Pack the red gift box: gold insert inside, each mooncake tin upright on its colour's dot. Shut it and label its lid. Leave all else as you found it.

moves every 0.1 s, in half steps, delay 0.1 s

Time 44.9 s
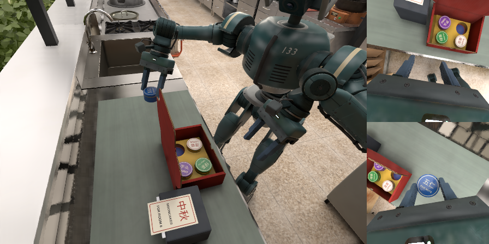C545 R479603394474588460416500554055e481583485 L552605333459591489475500597065e634591308

R594518464500514498500e492496434
R580524438502514500500
R566528420500514500500
R556532414500514500500
R548530416500512500500
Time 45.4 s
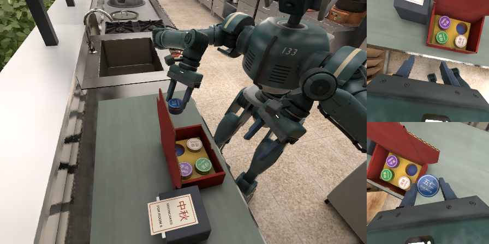C545 R499610378470588464424500564055e481584461 L552605333459591489475500597065e634591308

R542528422500510500500
R532522438498508500500
R522514458
R512506480498502500500
hold
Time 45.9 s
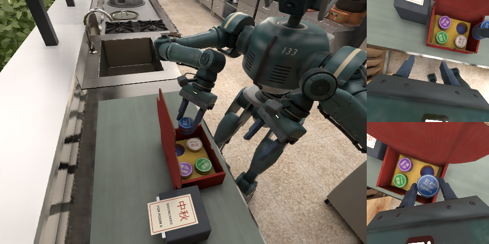C545 R507615364467588466428500569055e485585444 L552605333459591489475500597065e634591308

R500500500
hold
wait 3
R488502486
R474508472
R464522460
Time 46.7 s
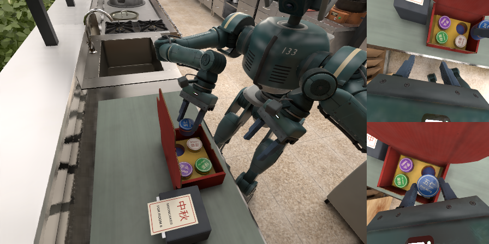C545 R505615362467588466428500569055e486586443 L552605333459591489475500597065e634591308

R462536458
R472552472
R486562488
R496554498
R500540500
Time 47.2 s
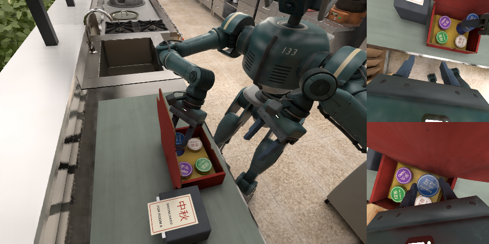C545 R499627355467588466428500569055e487592442 L552605333459591489475500597065e634591308

R500528500
R500526502
R500524502
R502522500500500500510
hold
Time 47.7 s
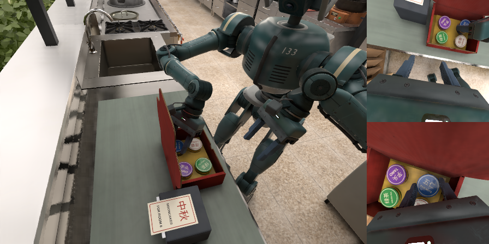C545 R498635355467588466428500569055e487595443 L552605333459591489475500597065e634591308

R500504500
hold
hold
hold
R500482500
R500460500
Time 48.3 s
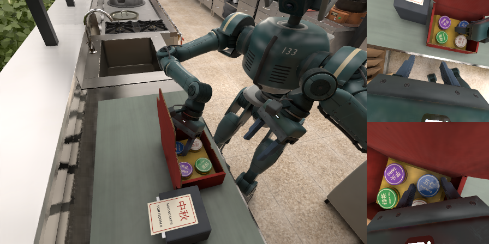C545 R498635355467588466428500569065e487595443 L552606333459591489475500597065e634591308

R500438500
R502428502
R510428518500494500500
R518436538502488498500
R526448562504484498500
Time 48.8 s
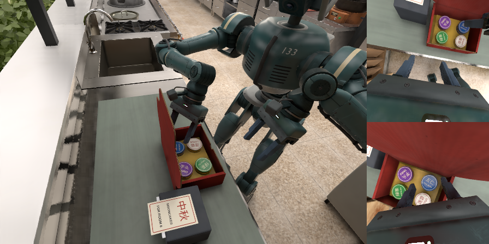C545 R501618359469588465425500566065e485587445 L552606333459591489475500597065e634591308

R530460578504480498500
R522468590504476498500e478484576
R510470592504476496500e480482588
R502472586504478496500e486490584
R498476576504482498500e490492580
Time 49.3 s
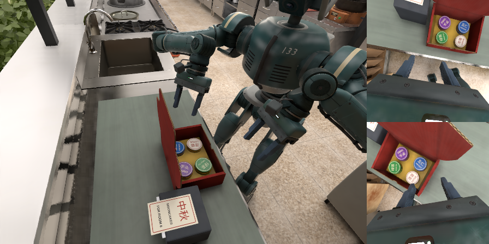C545 R505608381478590462413500550065e480583464 L552605333459591489475500597065e634591308

R498484560504486498500
R498486542502490498500
R498494522
R498498506500498500500
L500500500
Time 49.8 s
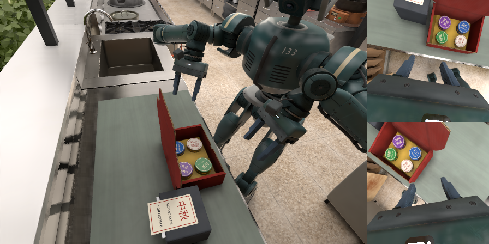C545 R504605391482591462410500543065e480582474 L552605333459591489475500597065e634591308

hold
hold
B499503497
B499507493
R502500500 B498512487
B498517482
